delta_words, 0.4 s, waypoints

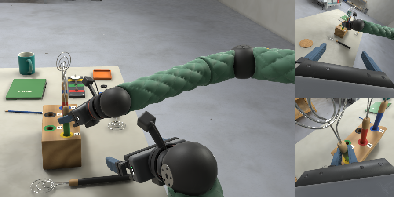R -225 589 1102, -77 50 39, 45 0 89, 19. L 3 446 701, -40 40 83, 87 -13 48, 110. Camera 750, 2 42 91, 100 -5 0

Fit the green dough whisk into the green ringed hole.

R up 23 close 19 L right 0 tipaway 0
